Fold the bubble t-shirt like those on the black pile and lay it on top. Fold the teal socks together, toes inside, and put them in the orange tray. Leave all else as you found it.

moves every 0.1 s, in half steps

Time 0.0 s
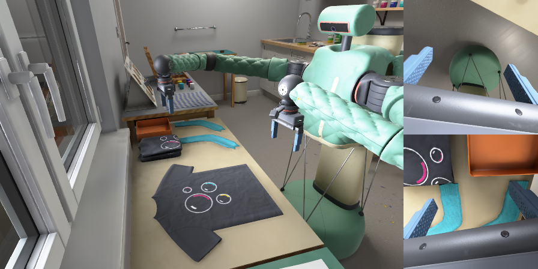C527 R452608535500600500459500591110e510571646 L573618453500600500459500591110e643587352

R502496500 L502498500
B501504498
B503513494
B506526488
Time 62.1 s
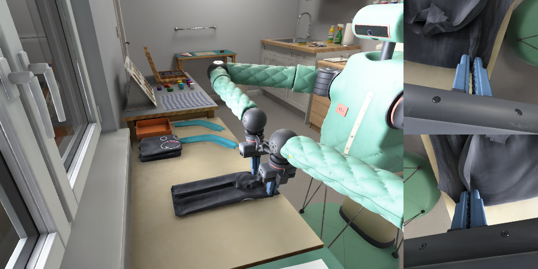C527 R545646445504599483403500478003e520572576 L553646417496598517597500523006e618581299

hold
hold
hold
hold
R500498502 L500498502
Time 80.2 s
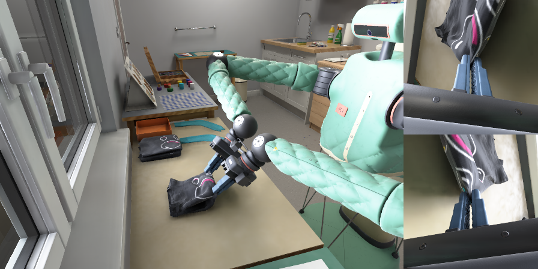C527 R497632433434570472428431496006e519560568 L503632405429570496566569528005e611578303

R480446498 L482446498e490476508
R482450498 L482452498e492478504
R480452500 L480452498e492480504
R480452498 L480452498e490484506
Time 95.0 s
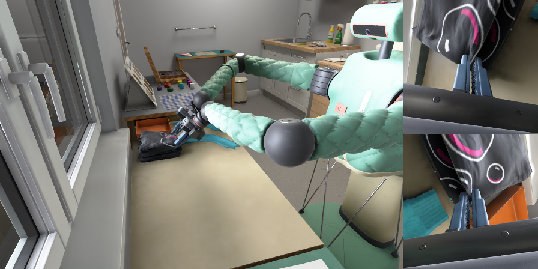C527 R458635519433569472429430496006e560573640 L464635491428569496565570528005e550573378

R512498502 L514496500
R512498502 L512498502
R510500500
R506500500 L506500500
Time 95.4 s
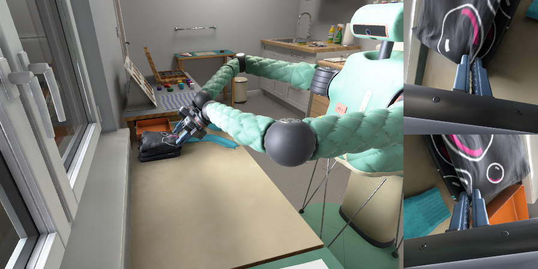C527 R460635519433569472429430496006e561573641 L466634491428569496565570528005e550573378

hold
hold
R502498500500500498505 L502496500500500498510
R502496500500500498516 L502494500500500498517
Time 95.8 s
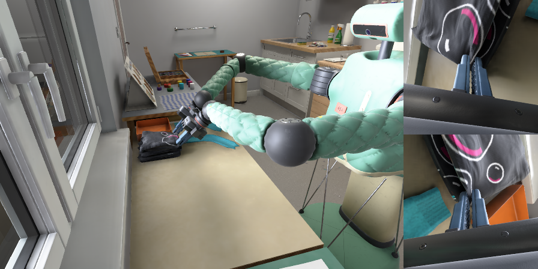C527 R460634519433569472429430496006e561573641 L466634491428569495565570528015e550573377

R502494498 L502492500
R502492498 L502494500
R502490498 L502490498
R506490500 L504492498
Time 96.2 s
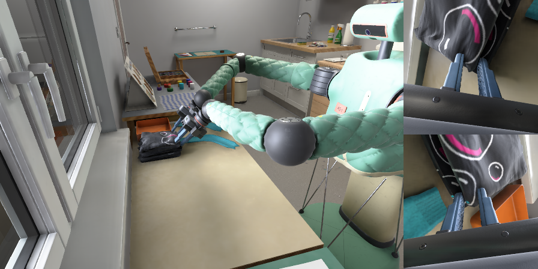C527 R460634519434569472429430496022e561573641 L466633491428569496566570528022e550572377

R508492500 L506494500
R510494500 L508494500
R512496500500500498500 L512492502502500498500
R516494502502500496500 L514492502502500496500
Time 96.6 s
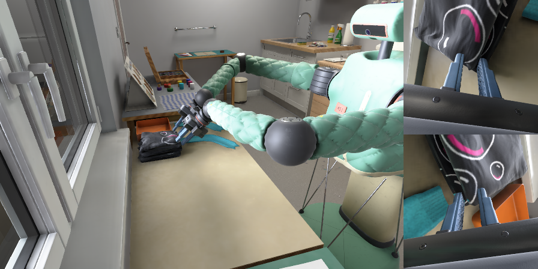C527 R462633519434570472428431496022e562573642 L468633492429570496567569528022e550572377

R520492502502500496500 L518492502
R524490504 L522492502500500496500
R528490504500498496500 L526490504
R528490506500498496504 L528490506500502496504
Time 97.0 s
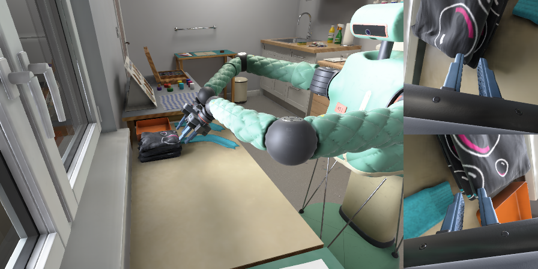C527 R466632520437572472426433495022e564572643 L472631493431572496568567528022e550572377

R526488506 L528490506
R524488504502500496500 L528488504502500496500e498500506
R520484506506498488500 L530484506506496488500e498498506
R514480512508498482503 L532480508510492480503
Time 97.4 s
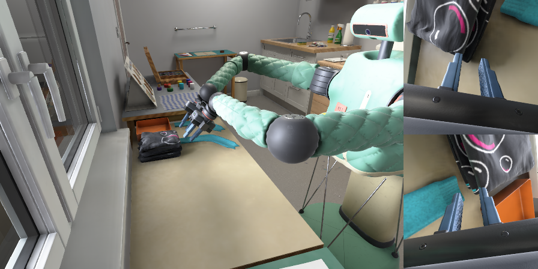C527 R471629522441576473422437493029e566571645 L478629494435576497572562531029e550570376

R512476522510498478500e494476492 L534478510512490476500
R510474530510496476500 L536476514512490474500
R508470538510496476500 L538470516512490474500
R508468542510496476504 L538468518512490476503
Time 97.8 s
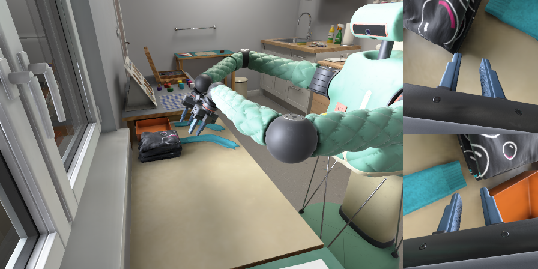C527 R472625529455587478413452487033e567567645 L485624497450587500579545541032e550570377

R506466544510496478500 L538468516512492478500
R506470542508498480500 L536470514510492478500
R502472538508498482500 L532472514510494482500
R502474532506498486503 L526476514508494484504
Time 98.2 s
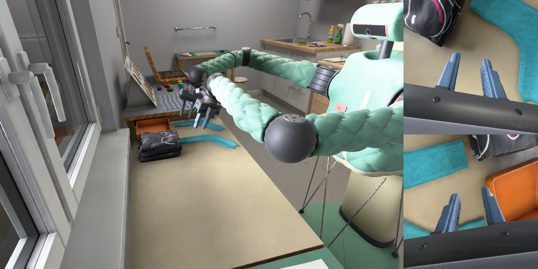C527 R472619537468593482408465483036e569565646 L492619501462593505582531548036e550571378

R502480524504498490500 L520482508506496488500e496502512
R504486516502500494500e496494496 L514486506
R502492508502500496500 L508490502502498498500
R502494502
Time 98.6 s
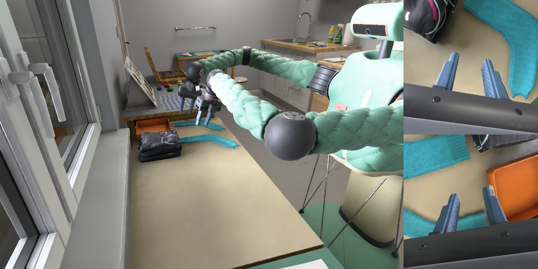C527 R473617541472595483407469482036e569563647 L494617502467594506582526550036e550570378

hold
hold
R500496502 L504498500
R500496504 L504498502500496500500
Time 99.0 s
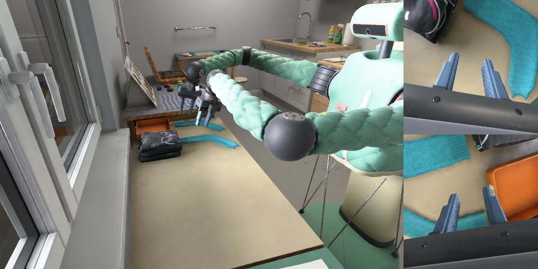C527 R472617541472595483407469482036e569564647 L494617502467594506582526551036e550570378

R498498508502500500500 L506500506500492498500
R498500512502500498500 L506500510502490498500
R496500518502500498500 L508502512502486498500
R494500520502500498500 L510504514502484498500
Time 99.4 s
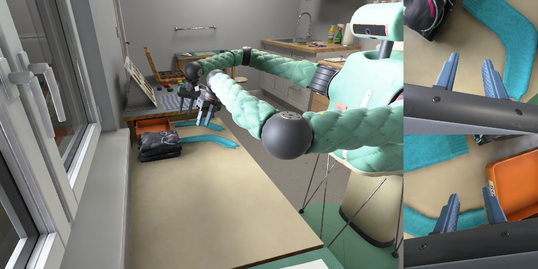C527 R471618544473595484406471482036e570564647 L494618504468595504578524558036e549570381

R492502524504500496500 L514506520504480498500
R490502528 L514506522504476496500
R490504530504500496500 L514506524504474496500
R490504532504500496500 L514508526504472496500
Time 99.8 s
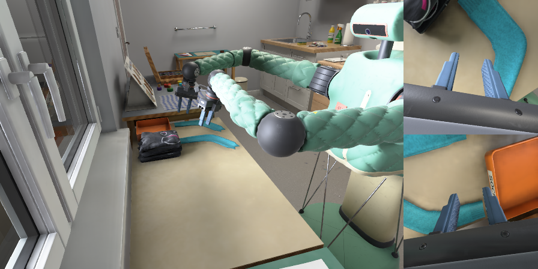C527 R469619550476596486405474481036e571565648 L497620509470595501568521571036e547572386

R488504532504498494500e494500496 L516508530504470496500
R488504534504500494500e492500494 L518510530504468494500
R488504534504500496500e492500494 L518508532506466494500
R488506534504500496500 L518510532506464494500
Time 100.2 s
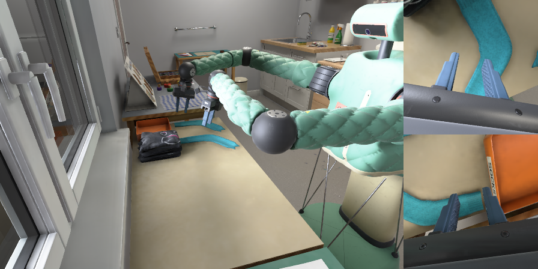C527 R466621557480597489405478480036e571565648 L500622516474596498550515585036e545574394

R488506534506500494500 L520510534506464496500
R488508534506500494500 L520512536506464496500
R488506530506500494500 L520512536506462494500e492520550
R488506530506500494500 L520512538506460492500e492522554
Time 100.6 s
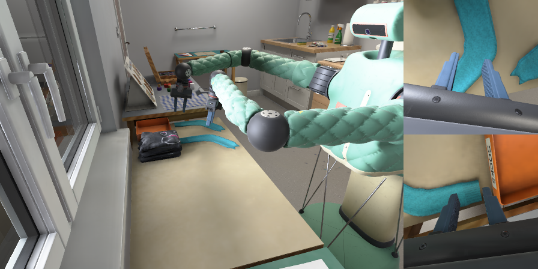C527 R463623564485599493404483479036e571565648 L503625523479598495525510596036e544577402

R490506526506498494500 L522512538506460494500e492524552
R492506524504498494500 L520512536506460494500e494526550
R494510520504500492500 L522514538506460494500e496526548
R494506518506500492500 L520510538506460494500
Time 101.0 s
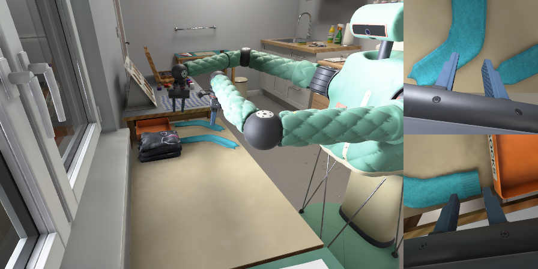C527 R461626570490599495403489478036e569565647 L507629532485599494498506600036e543581411

R496504512506500494500 L520510538506462494500
R498506510506500494500 L520510536506462494500
R500508504 L520510536506464496500
R500508502502500498500 L520510534506464496500
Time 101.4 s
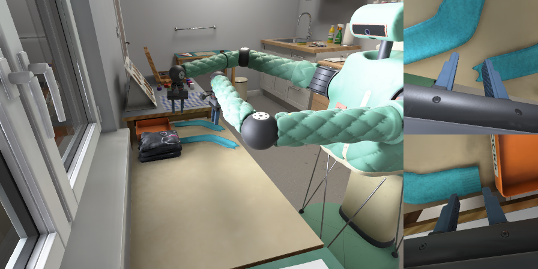C527 R460628571493600498403493478036e567565645 L511631539490599494471503596036e542585418

R500510502502500498500 L520512532506466494500
R500510500502500496500 L518510532506466494500
R500512500 L516510530506468494500
R500512500500500496500e486496488 L516508528504470496500
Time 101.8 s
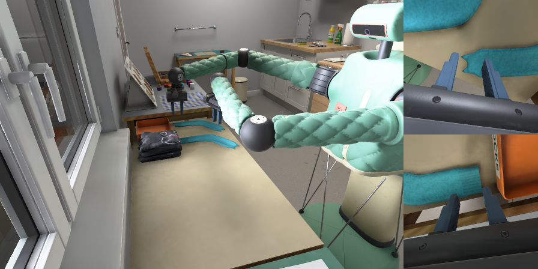C527 R459631572496600499403496478036e566566644 L514634546496600497450501586036e543590424

R500512502e486496488 L514506526504472496500
R500508500502500498500e484506488 L512504522504476498500
R502510500502500496500e484508488 L512504520504480498500
R502510498 L512504518504482498500
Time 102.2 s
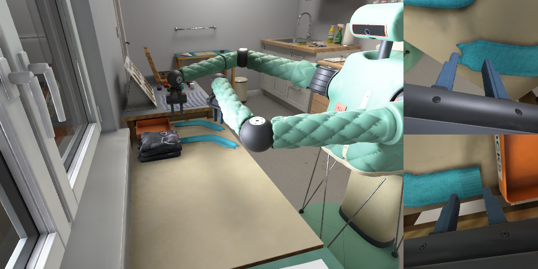C527 R459634572498600500403498477036e565565643 L516636551498600498436500577036e543593428

R502508500500500498500 L510504514502484498500e502508522
R502506500500500498500 L508502510502486498500
R500502500 L506498506
L504498504502496500500
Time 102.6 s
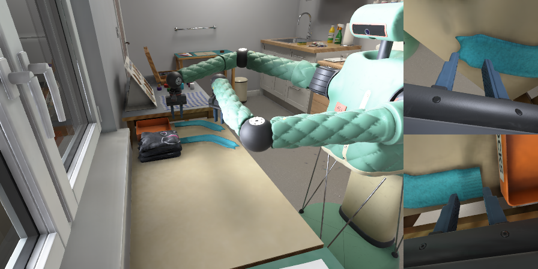C527 R459636572500600500403500477036e564566643 L517637553500600499430500571036e543594430

R502498498
L502498500500498500500
hold
hold
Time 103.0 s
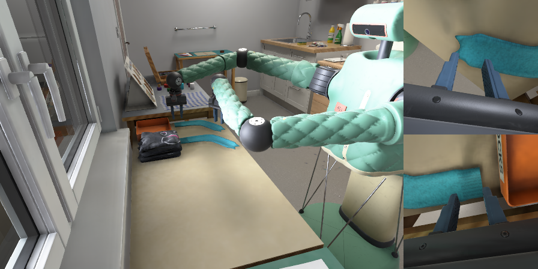C527 R459636572500600500403500477036e564566643 L517637553500600499429500570036e543594431

R502500498 L502500498
R502506498 L502506500
R504514500 L500514500
R504520500 L500518500
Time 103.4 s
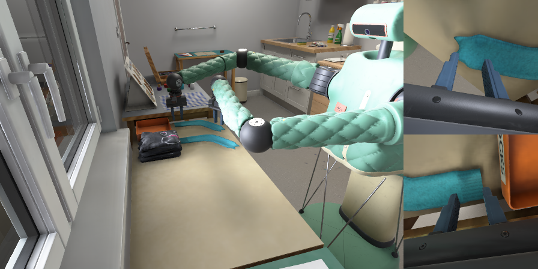C527 R459639572500600500403500477036e564566643 L517639553500600499429500570036e543595431

R504524500 L500522500
R504524498 L502524500
R504520498 L502522500
R504518500 L502518500
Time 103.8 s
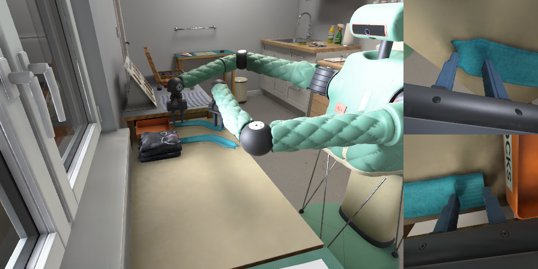C527 R459644572500600500403500477036e564568643 L517645554500600499429500570036e544598431

R502514500 L500512500
R502510500 L502510500
R502506498 L502506500
R502504498 L502504500
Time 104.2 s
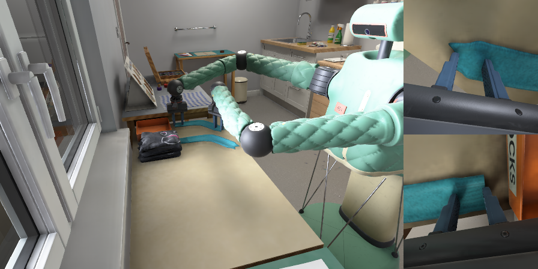C527 R459647572499600500403499477036e563569643 L517647554500600499429500570036e544600431

hold
hold
R504500500500500500492 L500502500500500500492
R506500500500500500490 L500502502500500500490
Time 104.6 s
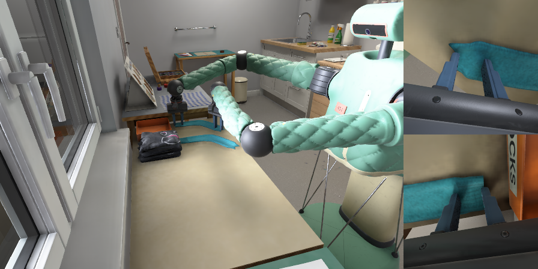C527 R460647573499600500403499477026e563569643 L516647554500600500429500570026e544600431

R508500500500500500490 L498502504500500500490
R510500500500500500490 L498502504500500498490
R510500502 L498502504500500498490
R508500502500500500494 L498500502500500500494
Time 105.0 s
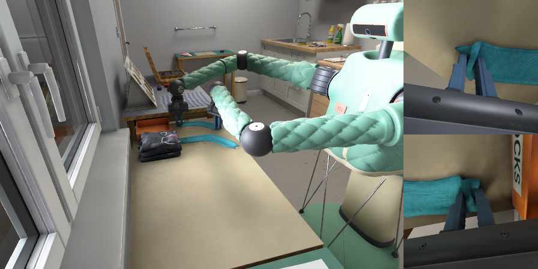C527 R461647573499600500403499477016e564570643 L516647555500600500429500571014e544600432

R508500502 L498502504
R510500500502500498497 L498502504500500500497
R510500500 L498502504
R510500500500500500495 L498502502500500500495
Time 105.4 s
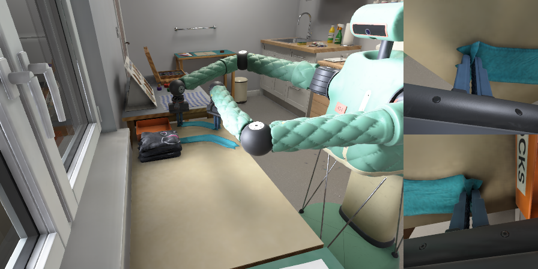C527 R462647573500600500403500477003e565570644 L515647556500600500429500571003e544600433

R510500500 L498502504
R510500500 L498502504
hold
R504500500
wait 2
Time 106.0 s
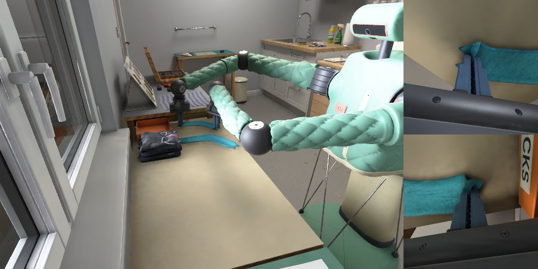C527 R463647573499600500403499477003e566570645 L514647557500600500429500571003e544600434

R504494498 L500494496
R504486496e488494490 L502486494
R506472492e492488492 L504472492
R506456488 L506460490e498482500
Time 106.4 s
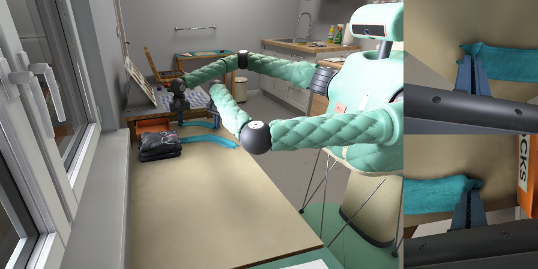C527 R463644572499600500403499477003e566569645 L514644556500600500429500571003e544599433

R508450486 L506452488e498480498
R506450484 L508452486e498480498
R506458484 L508458484
R506464482 L506464482
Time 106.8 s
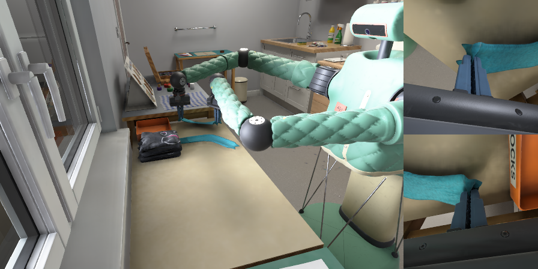C527 R464636570499600500403499477003e566566644 L515636553500600500429500571003e543594431

R508472478 L508472480
R508478474500500502500 L510478476
R510482468 L512482468
R512484462500498502500 L512484462500498500500
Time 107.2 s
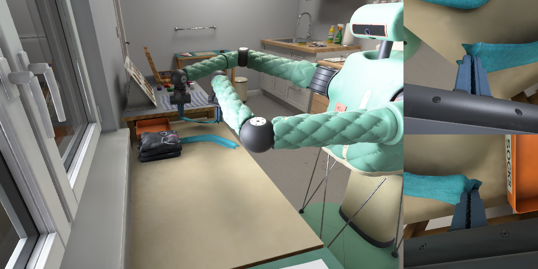C527 R465631564498600500403499477003e565565643 L517631548500600500429500570003e543592426

R514484456500498504500 L514486456
R514486452 L514486454
R514486450498500502500 L514488454
R514490450498498502500e478492480 L514490454e500500464
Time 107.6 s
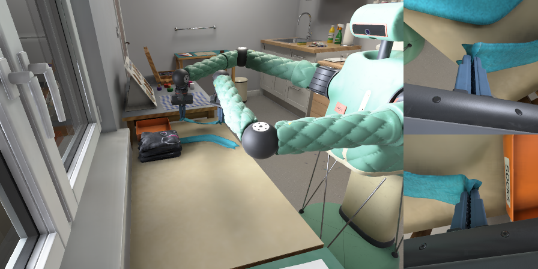C527 R468629554496600499403496476003e562564641 L520629538500600500428500570003e543593417

R514492452 L516492454
R514492454500500504500 L516492456500498498500
R514496454500500504500 L514498458
R514500456498498504500 L514502458
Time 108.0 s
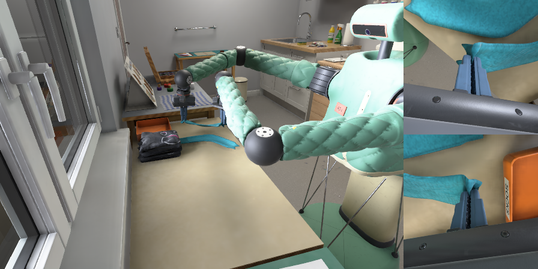C527 R470628545494600499403494476003e560562638 L522629530500600500428500569003e543593408

R516504454498498504500 L516504456
R516506454e478500480 L518504456498498500500
R516506452500500504500e476494476 L518504454
R516506454500498504500 L516506456500498500500
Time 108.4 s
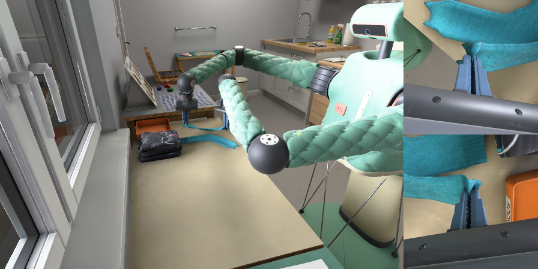C527 R473630535491600498404491475003e556561635 L525630521500600499427501569003e545594400

R516506458500498504500 L514508460
R512504466 L512506468
R510502474498500502500 L510504476
R508502482 L508502484
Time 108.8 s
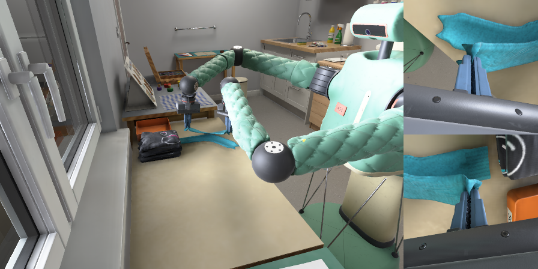C527 R475632529490599498404490474003e554561633 L527632515500600500427500568003e546596393

L506500492
hold
hold
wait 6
R502502496500500502500 L502502496
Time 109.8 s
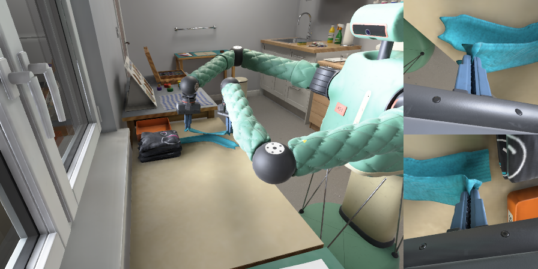C527 R475632529490599498404490474003e554561632 L527632514500600500427501568003e546597392

R500508492 L500508492
R500516486500500504500 L500516486
R498520484500500504500 L500522482
R500522484500500504500 L500522484e504510490
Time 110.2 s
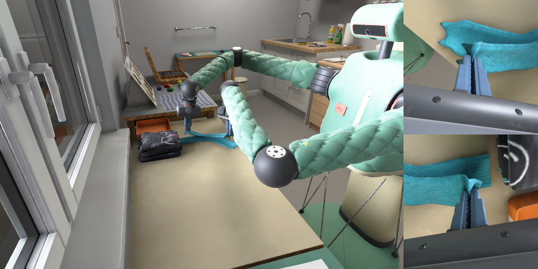C527 R475636527488599498404488474003e552562631 L527636512501600500427501568003e547599389

R500520486498500504500 L500522486
R502518488 L500518490
R500516490 L502518490
R500516490 L502516492
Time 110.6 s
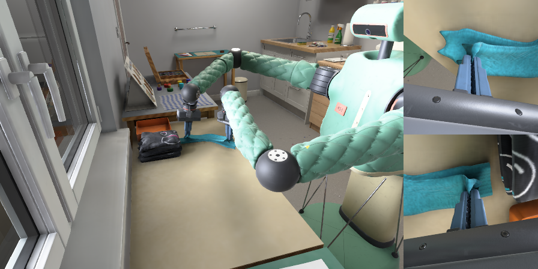C527 R475640524486599497404486475003e551564630 L527640510500600500427501568003e548600387

R502514492 L502516492
R502512494e490502490 L502512494
R502510494 L502510494
R502506494 L502506496
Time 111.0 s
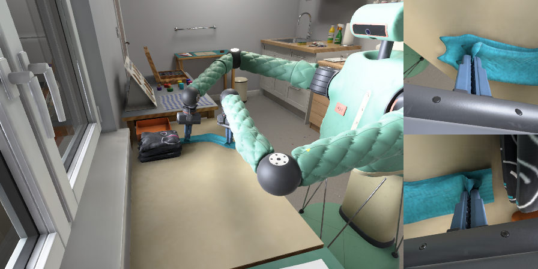C527 R475644523486599497404486474003e550564629 L527644508500600500427501568003e549602386

R502504498 L500504498
L500500498
hold
R502496498
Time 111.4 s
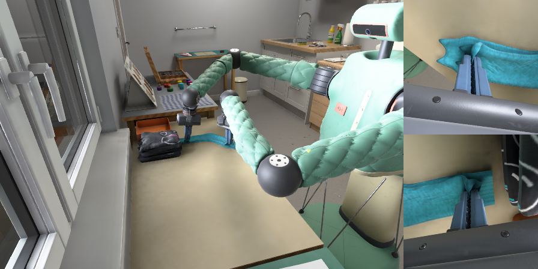C527 R475645523486599497404486475003e549564629 L526645508500600500427501568003e549603385

hold
R502496498502500500510 L502496500500500502510
R500496500502500500505 L504496498500500502507
R498496498500500502505 L506498496500500500515
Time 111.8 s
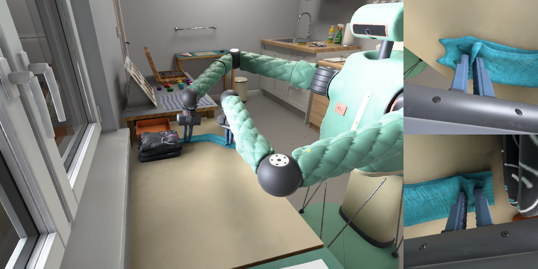C527 R474645523487599498404486474012e549564628 L526645508500600500427500568013e549603385

R496496498 L508498492
R496496498500500500512 L510496490500500500513
R494494496 L512496490
R494494496500500500506 L512496490500500500509
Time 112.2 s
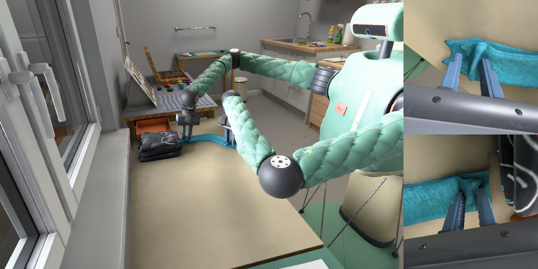C527 R473645523486599497404486475019e549564628 L528645506500600499427500568027e549603384

R496494496 L510496492
R498496498 L508496494
R500494498 L506496496
L504494498
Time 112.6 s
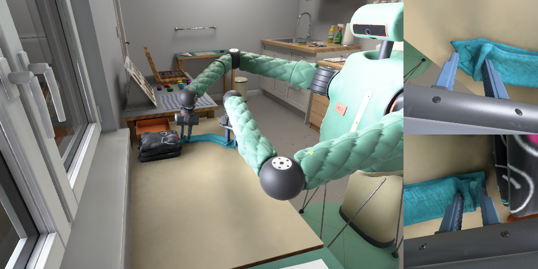C527 R472644522486599497404486475025e548564627 L529645505500600499427500568036e550603382

R504488500 L502490498
R504482504 L502488498
R504470508 L502484498
R504464512 L504480498
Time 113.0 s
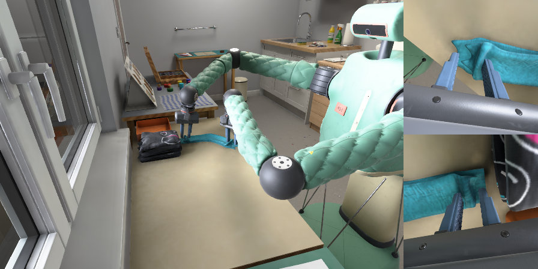C527 R472642523486599497404486474025e549564628 L529643505500600499427500568036e550602382

R506456518 L504478498
R506456520 L504480498
R504460522e510490508 L502484498
R504466524 L502488500
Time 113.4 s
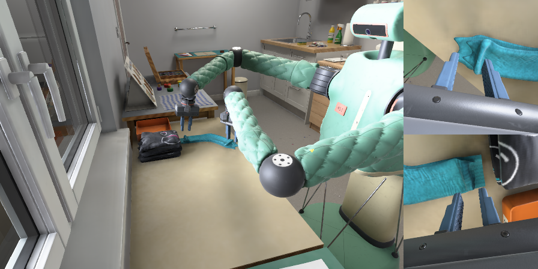C527 R473633527486599497404486474025e553562631 L530639505500600499427500568036e549600382

R502470530 L502492500
R498472538500502498504
R494476550500502496500
R492476562502502496500
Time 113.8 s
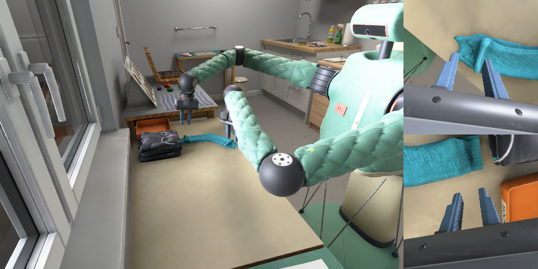C527 R472628535487599497404487475029e557561636 L530639505500600499427500568036e549600383

R492478572e524502522
R490478576502502498503
R490480578500502496500
R490482574500502496500
